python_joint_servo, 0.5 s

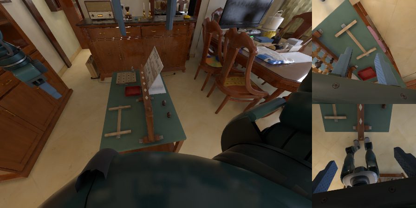R joints 152 27 -121 89 -38 97 -131, 393 -138 590, 0 0 -100, 0 -100 0, 110. L joints 85 38 -66 83 -94 103 -18, 539 207 383, 6 -11 -99, 88 48 0, 44. Torso joints 485. Base. Head -24 48. Camera 101 -32 651, 61 -27 -74, -40 -91 0
right.servo_j([2.657, 0.472, -2.112, 1.551, -0.657, 1.691, -2.279])
right.gripper.move(0.110)
left.servo_j([1.487, 0.667, -1.151, 1.442, -1.646, 1.805, -0.320])
left.gripper.move(0.044)
torso.move(0.485)
base.move(0.000, 0.000, 0.000)
head.move(-0.416, 0.836)

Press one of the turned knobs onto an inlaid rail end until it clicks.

right.servo_j([2.656, 0.470, -2.112, 1.549, -0.657, 1.691, -2.279])
left.servo_j([1.486, 0.667, -1.151, 1.441, -1.646, 1.805, -0.322])
base.move(0.003, -0.039, 0.067)
head.move(-0.414, 0.836)
